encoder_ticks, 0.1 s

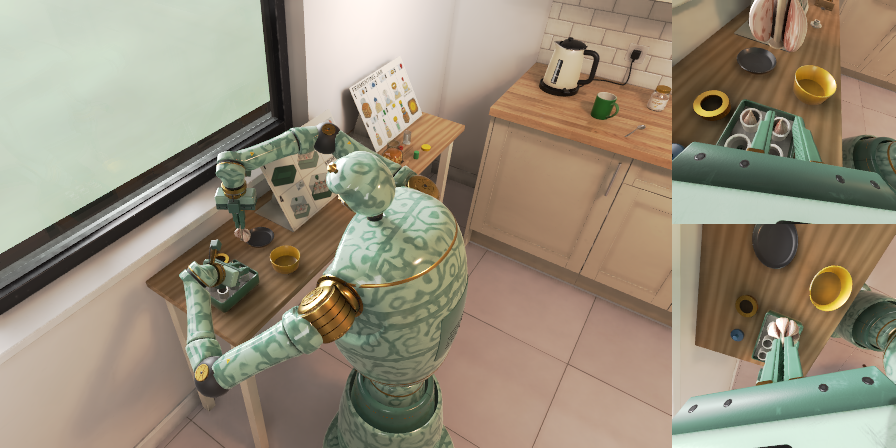R joints 123 4 -105 70 -97 102 -89, 546 12 1012, 1 0 -100, -87 -50 -1, 4. L joints 58 40 -51 100 -102 72 111, 517 70 887, 4 -82 -57, -100 -4 -1, 26. Torso joints 246. Base. Camera -282 815 1983, 39 -64 -66, -85 -52 0
3451,2088,854,2845,939,3212,1033,4,2710,2503,1471,3185,890,2867,3310,26,246,0,0,2048

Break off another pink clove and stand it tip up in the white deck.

3447,2090,860,2844,935,3212,1193,0,2735,2516,1495,3197,918,2892,3319,31,246,0,0,2048
